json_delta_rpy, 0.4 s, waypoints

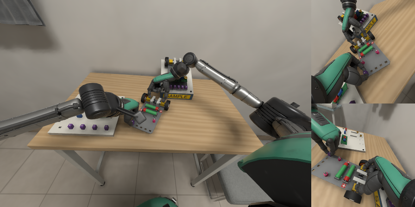R 522 -229 901, -23 24 -94, 70 71 0, 36, tips 16 11 124, 15 82 126, 6 43 75, -10 40 66, -21 39 59. L 437 -84 886, 2 -1 -100, -70 71 -2, 2, tips 16 -34 124, 17 -57 125, 7 -45 62, -10 -43 56, -22 -41 51. Base. Head -24 34. Camera 155 -35 1254, 64 -34 -69, -40 -91 7

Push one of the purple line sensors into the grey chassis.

{"right": {"position": {"x": -0.6, "y": 0.7, "z": -10.3}, "rotation": {"roll": 0.4, "pitch": 0.0, "yaw": 0.1}, "grip": 0.37, "thumb": {"thumb_x": -5.1, "thumb_y": 1.0, "thumb_z": 0.0}, "index": {"index_x": -0.1, "index_y": 1.5, "index_z": 0.1}, "middle": {"middle_x": 0.0, "middle_y": 0.0, "middle_z": 0.1}, "ring": {"ring_x": -0.2, "ring_y": 0.9, "ring_z": -0.4}, "little": {"little_x": 0.3, "little_y": 0.0, "little_z": -0.1}}, "left": {"position": {"x": 1.1, "y": -0.4, "z": -1.8}, "rotation": {"roll": 0.0, "pitch": 0.1, "yaw": 0.0}, "grip": 0.09, "thumb": {"thumb_x": -0.2, "thumb_y": 5.7, "thumb_z": 0.3}, "index": {"index_x": -1.0, "index_y": -5.9, "index_z": 0.5}, "middle": {"middle_x": 0.0, "middle_y": 0.0, "middle_z": 0.9}, "ring": {"ring_x": 0.2, "ring_y": 0.5, "ring_z": 0.0}, "little": {"little_x": 0.4, "little_y": 0.0, "little_z": 0.1}}, "base": {"forward": 0.0, "left": 0.2, "turn_left": 0.0}, "head": {"pan": 0.1, "tilt": 0.0}}
